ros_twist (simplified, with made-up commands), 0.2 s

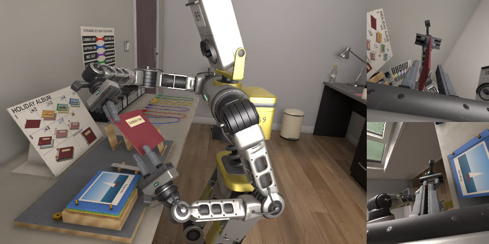R 419 140 279, -46 69 -56, 68 -13 -72, 4. L 331 189 186, 56 -54 63, -69 13 72, 35. Base. Camera 262 888 545, -7 -94 -34, -100 6 4

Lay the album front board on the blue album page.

right_twist: {linear: {x: 0.000, y: 0.000, z: 0.000}, angular: {x: 0.00, y: 0.00, z: 0.00}}
right_gripper: {position: 0.000}
left_twist: {linear: {x: 0.000, y: 0.000, z: 0.000}, angular: {x: 0.00, y: 0.00, z: 0.00}}
left_gripper: {position: 0.000}
cmd_vel: {linear: {x: 0.000, y: 0.000}, angular: {z: 0.00}}
